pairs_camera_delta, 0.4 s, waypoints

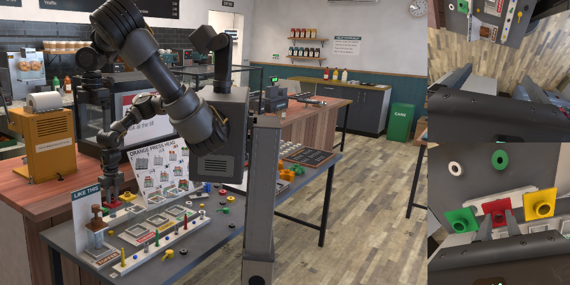R -461 257 1622, -4 96 29, 61 -21 76, 29. L -381 -56 1145, -4 96 29, 80 20 -56, 110. Base. Camera 856, 3 -96 -29

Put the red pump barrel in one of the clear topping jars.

R: position x=+1 y=-19 z=-6 grip=-5 | L: position x=+0 y=+0 z=+0 | base forward=+0 left=+0 turn_left=+0.0
